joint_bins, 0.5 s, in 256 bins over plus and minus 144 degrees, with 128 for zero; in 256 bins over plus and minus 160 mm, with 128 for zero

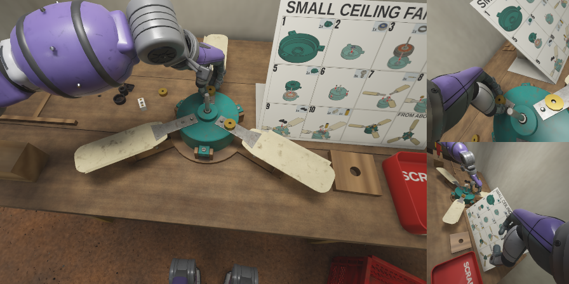R joints 96 104 -45 106 123 -80 -33, 364 -416 323, 0 -1 -100, 74 67 0, 16, tips 17 25 106, 17 69 108, 6 44 74, -10 40 66. L joints 92 41 -74 115 46 -69 45, 510 49 95, 0 0 -100, -88 48 0, 21, tips 15 -29 125, 24 -65 126, 6 -65 126, -10 -40 66. Torso joints 408. Base. Head 6 61. Camera 159 6 469, 48 5 -88, 10 -100 0

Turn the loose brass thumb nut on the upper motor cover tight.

128 128 128 128 128 128 128 43 128 128 128 128 128 128 128 128 128 128 128 128 132 130 126 118 155 140 85 9 129 114 123 127 137 125 128 135 125 128 128 124 127 128 128 128 128 128
